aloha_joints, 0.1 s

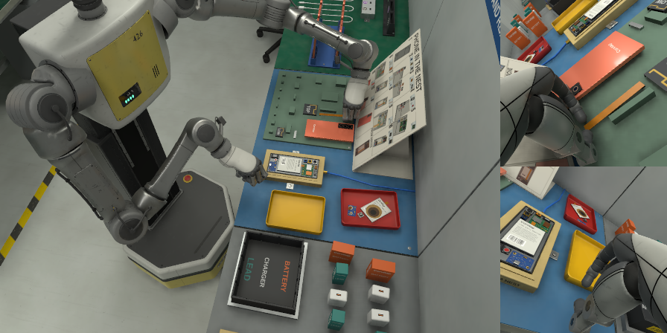R joints 20 12 -68 122 -17 -98 63, 441 42 875, 11 2 -99, 98 15 11, 9, tips 17 33 122, 18 69 123, 7 47 80, -11 43 71. L joints 22 59 -22 79 97 -72 -72, 571 477 813, 0 0 -100, -29 96 0, 4, tips 17 -36 123, 19 -66 124, 7 -47 80, -11 -44 71. Torso joints 778. Base. Camera 821 -462 1860, -34 45 -82, 84 53 -6
[0.391, 1.025, -0.391, 1.382, 1.697, -1.263, -1.251, 0.04, 0.017, -0.036, 0.123, 0.019, -0.066, 0.124, 0.007, -0.047, 0.080, -0.011, -0.044, 0.071, 0.355, 0.206, -1.184, 2.122, -0.295, -1.719, 1.091, 0.09, 0.017, 0.033, 0.122, 0.018, 0.069, 0.123, 0.007, 0.047, 0.080, -0.011, 0.043, 0.071, 0.778, 0.000, 0.000, 0.000]

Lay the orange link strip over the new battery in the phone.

[0.390, 1.026, -0.391, 1.382, 1.697, -1.263, -1.251, 0.00, 0.018, -0.040, 0.123, 0.019, -0.062, 0.124, 0.007, -0.047, 0.080, -0.011, -0.044, 0.072, 0.355, 0.206, -1.184, 2.122, -0.295, -1.719, 1.091, 0.09, 0.017, 0.033, 0.122, 0.018, 0.069, 0.123, 0.007, 0.048, 0.080, -0.011, 0.043, 0.071, 0.778, 0.000, 0.000, 0.000]
